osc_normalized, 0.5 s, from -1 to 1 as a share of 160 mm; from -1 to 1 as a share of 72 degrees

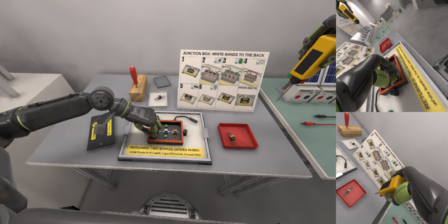R 455 -378 331, 0 0 -100, 94 34 0, 36, tips 16 21 124, 21 72 126, 3 72 125, -13 67 121, -28 67 109. L 356 87 57, 2 -18 -98, -2 98 -18, 3, tips 15 -39 124, 24 -56 125, 5 -57 125, -10 -42 56, -22 -42 51. Base. Head 4 48. Camera 101 4 480, 66 4 -75, 7 -100 0

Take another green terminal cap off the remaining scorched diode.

[0.000, 0.003, 0.000, 0.000, 0.000, 0.000, 0.56, 0.000, 0.000, 0.000, 0.000, 0.000, 0.000, 0.000, 0.000, 0.000, 0.000, 0.000, 0.000, 0.000, 0.000, 0.000, -0.039, 0.440, -0.109, 0.003, -0.002, 0.001, 1.00, 0.000, 0.000, 0.000, 0.000, 0.000, 0.000, 0.000, 0.000, 0.000, 0.000, 0.000, 0.000, 0.000, 0.000, 0.000, 0.000, 0.000, 0.000, 0.000, 0.000]
